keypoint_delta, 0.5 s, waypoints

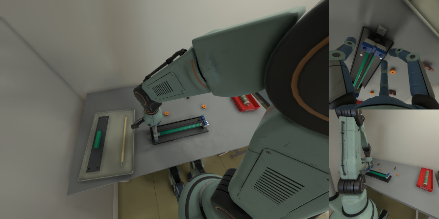R -54 518 248, -1 100 0, -20 0 98, 63, tips 0 -75 147, 19 11 147, -18 11 146. Base. Head -14 56. Camera 591, 0 83 56, 100 0 0

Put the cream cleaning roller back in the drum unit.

R500461499501500494499500507t500499500i504502500m495502501 B500500500
